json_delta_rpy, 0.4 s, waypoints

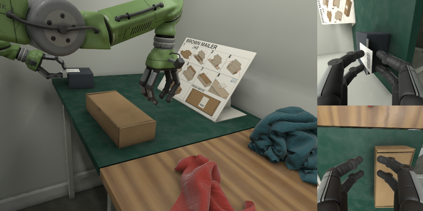R 508 -392 132, 0 0 -100, -82 58 0, 30, tips 18 -23 147, 18 23 146, -18 23 146, -18 -23 147. L 719 175 77, 64 -64 -43, -30 30 -90, 24, tips 19 20 147, 18 -20 147, -18 -20 147, -18 20 147. Base. Camera -110 -603 371, 88 30 -38, 36 -93 9

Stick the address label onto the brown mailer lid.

{"right": {"position": {"x": -0.2, "y": 0.3, "z": 0.2}, "index": {"index_x": 0.0, "index_y": 0.1, "index_z": 0.0}, "middle": {"middle_x": 0.0, "middle_y": 0.1, "middle_z": -0.1}, "ring": {"ring_x": 0.0, "ring_y": 0.4, "ring_z": -0.2}}, "left": {"position": {"x": -0.8, "y": 1.8, "z": 0.2}, "thumb": {"thumb_x": 0.0, "thumb_y": 0.4, "thumb_z": 0.5}, "index": {"index_x": 0.0, "index_y": -0.3, "index_z": 0.1}, "middle": {"middle_x": 0.0, "middle_y": -0.3, "middle_z": 0.1}, "ring": {"ring_x": 0.0, "ring_y": 0.3, "ring_z": 0.1}}, "base": {"forward": 0.0, "left": 0.1, "turn_left": 0.0}}
